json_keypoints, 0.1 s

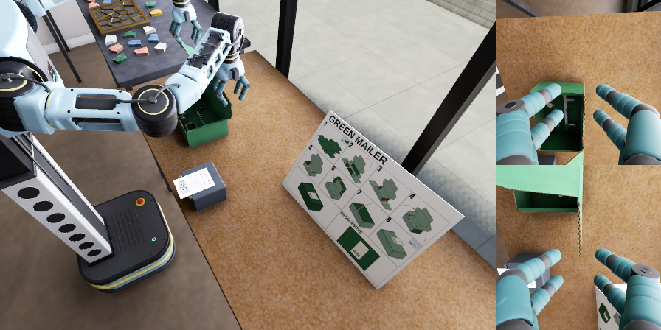R 574 -190 1020, -2 0 -100, 100 -1 -2, 40, tips 18 -28 131, 19 28 131, -19 28 131, -19 -28 131. L 575 191 1021, -2 0 -100, 100 -1 -2, 41, tips 18 28 131, 19 -28 131, -19 -28 131, -19 28 131. Base. Camera 271 -879 1629, 28 54 -79, 88 -47 -1
{"right": {"points": [575.7, -189.4, 1139.8, 543.7, -189.3, 1020.3, 603.7, -189.9, 1019.3], "thumb": [18.4, -28.1, 131.0], "index": [18.6, 28.1, 131.5], "middle": [-18.6, 27.9, 131.2], "ring": [-18.6, -28.1, 131.3]}, "left": {"points": [576.9, 190.9, 1140.9, 604.8, 190.7, 1020.3, 544.3, 191.2, 1021.5], "thumb": [18.5, 28.4, 131.0], "index": [18.6, -28.3, 131.2], "middle": [-18.6, -27.6, 131.3], "ring": [-18.6, 27.6, 131.1]}, "base": [0.0, 0.0, 0.000]}

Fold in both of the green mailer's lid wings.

{"right": {"points": [573.2, -189.9, 1102.7, 545.2, -189.3, 982.2, 605.2, -190.4, 983.2], "index": [18.6, 28.2, 131.4], "middle": [-18.6, 28.3, 131.1], "ring": [-18.6, -28.1, 131.2]}, "left": {"points": [580.2, 191.4, 1103.1, 612.9, 190.7, 983.7, 551.9, 192.0, 982.5], "thumb": [18.4, 28.8, 130.9], "index": [18.6, -28.9, 131.3], "middle": [-18.6, -27.9, 131.3], "ring": [-18.6, 27.8, 131.1]}, "base": [-0.1, 0.0, 0.000]}
